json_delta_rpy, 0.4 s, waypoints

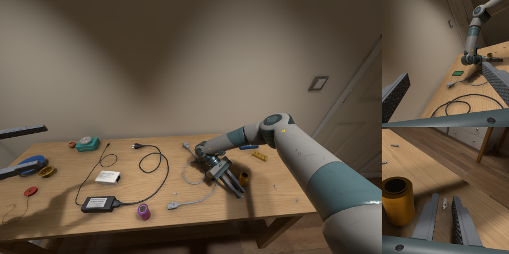R 446 -267 816, -68 -57 -46, -64 77 0, 23. L 497 427 1144, 37 -93 -7, -90 -34 -25, 128. Base. Camera 141 -6 1453, 79 -8 -61, -10 -99 0

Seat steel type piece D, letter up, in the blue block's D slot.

{"right": {"position": {"x": -0.8, "y": -0.7, "z": 2.4}, "grip": 0.00}, "left": {"position": {"x": 0.2, "y": -0.1, "z": 0.0}}, "base": {"forward": -0.1, "left": 0.1, "turn_left": 0.0}}
